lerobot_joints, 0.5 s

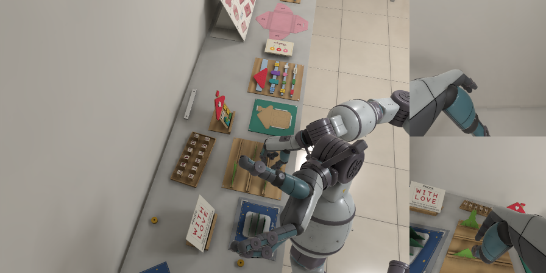R joints 108 47 -63 109 55 -73 63, 821 -122 106, 5 27 -96, 100 -1 5, 4, tips 21 41 153, 24 76 155, 8 54 93. L joints 121 13 -24 93 -53 -101 136, 785 331 737, 80 46 39, 36 -89 30, 119, tips 21 14 152, 30 -130 154, 6 -130 154. Torso joints 280. Base. Camera 734 575 1314, 26 -49 -83, -90 -44 -2
{"right_j1.pos": 107.9, "right_j2.pos": 47.0, "right_j3.pos": -62.9, "right_j4.pos": 108.8, "right_j5.pos": 55.2, "right_j6.pos": -73.4, "right_j7.pos": 63.4, "right_grip.pos": 3, "right_thumb_x.pos": 21.1, "right_thumb_y.pos": 40.8, "right_thumb_z.pos": 152.7, "right_index_x.pos": 23.7, "right_index_y.pos": 75.5, "right_index_z.pos": 155.0, "right_middle_x.pos": 8.1, "right_middle_y.pos": 54.4, "right_middle_z.pos": 92.9, "left_j1.pos": 120.7, "left_j2.pos": 12.6, "left_j3.pos": -24.4, "left_j4.pos": 93.1, "left_j5.pos": -53.5, "left_j6.pos": -101.3, "left_j7.pos": 135.8, "left_grip.pos": 100, "left_thumb_x.pos": 21.4, "left_thumb_y.pos": 13.6, "left_thumb_z.pos": 151.9, "left_index_x.pos": 29.9, "left_index_y.pos": -129.6, "left_index_z.pos": 153.6, "left_middle_x.pos": 5.8, "left_middle_y.pos": -130.1, "left_middle_z.pos": 154.5, "t1.pos": 279.7, "forward.pos": 0.0, "left.pos": 0.0, "turn_left.pos": 0.0}

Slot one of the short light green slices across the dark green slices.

{"right_j1.pos": 108.2, "right_j2.pos": 47.0, "right_j3.pos": -63.6, "right_j4.pos": 108.6, "right_j5.pos": 54.5, "right_j6.pos": -74.3, "right_j7.pos": 62.0, "right_grip.pos": 3, "right_thumb_x.pos": 21.1, "right_thumb_y.pos": 40.9, "right_thumb_z.pos": 152.7, "right_index_x.pos": 23.7, "right_index_y.pos": 75.6, "right_index_z.pos": 154.6, "right_middle_x.pos": 8.0, "right_middle_y.pos": 54.4, "right_middle_z.pos": 93.0, "left_j1.pos": 120.7, "left_j2.pos": 12.6, "left_j3.pos": -24.4, "left_j4.pos": 93.1, "left_j5.pos": -53.5, "left_j6.pos": -101.3, "left_j7.pos": 135.8, "left_grip.pos": 100, "left_thumb_x.pos": 21.3, "left_thumb_y.pos": 13.5, "left_thumb_z.pos": 151.9, "left_index_x.pos": 29.9, "left_index_y.pos": -129.5, "left_index_z.pos": 153.6, "left_middle_x.pos": 5.8, "left_middle_y.pos": -130.0, "left_middle_z.pos": 154.5, "t1.pos": 279.7, "forward.pos": 0.1, "left.pos": -0.1, "turn_left.pos": 0.0}
